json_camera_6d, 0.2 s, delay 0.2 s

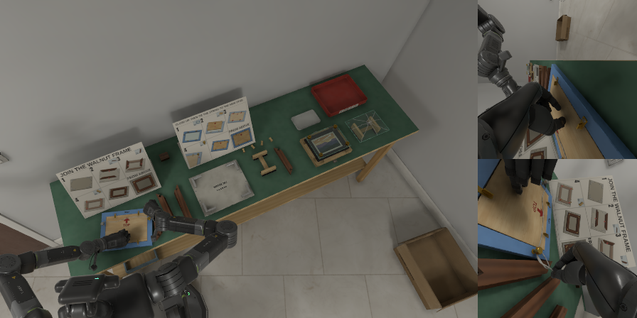R -429 258 1728, 10 -2 99, -93 -37 9, 0, tips 15 43 125, 17 52 126, 6 45 63, -10 42 56, -22 42 51. L -579 384 1686, 1 -23 97, -100 -4 0, 7, tips 15 -31 124, 15 -61 125, 6 -44 75, -10 -40 66, -21 -39 59. Base. Camera 1709, 1 -46 -89
{"right": {"position": [-0.429, 0.258, 1.728], "rotation": [-0.363, 0.930, 0.059, -0.926, -0.367, 0.089], "gripper": 0.000, "thumb": [0.015, 0.043, 0.125], "index": [0.017, 0.052, 0.126], "middle": [0.006, 0.045, 0.063], "ring": [-0.010, 0.042, 0.056], "little": [-0.022, 0.042, 0.051]}, "left": {"position": [-0.579, 0.384, 1.686], "rotation": [-0.035, 0.972, 0.230, -0.999, -0.037, 0.005], "gripper": 0.007, "thumb": [0.015, -0.031, 0.124], "index": [0.015, -0.061, 0.125], "middle": [0.006, -0.044, 0.075], "ring": [-0.010, -0.040, 0.066], "little": [-0.021, -0.039, 0.059]}, "base": [0.000, 0.000, 0.000]}

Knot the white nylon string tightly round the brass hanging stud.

{"right": {"position": [-0.440, 0.255, 1.723], "rotation": [-0.356, 0.934, -0.012, -0.932, -0.354, 0.082], "gripper": 0.000, "thumb": [0.016, 0.058, 0.121], "index": [0.019, 0.037, 0.120], "middle": [0.006, 0.044, 0.063], "ring": [-0.010, 0.043, 0.056], "little": [-0.021, 0.041, 0.051]}, "left": {"position": [-0.580, 0.388, 1.693], "rotation": [-0.035, 0.975, 0.219, -0.999, -0.036, 0.000], "gripper": 0.009, "thumb": [0.019, -0.031, 0.124], "index": [0.016, -0.066, 0.126], "middle": [0.006, -0.044, 0.074], "ring": [-0.010, -0.040, 0.065], "little": [-0.021, -0.039, 0.059]}, "base": [0.000, 0.000, 0.000]}
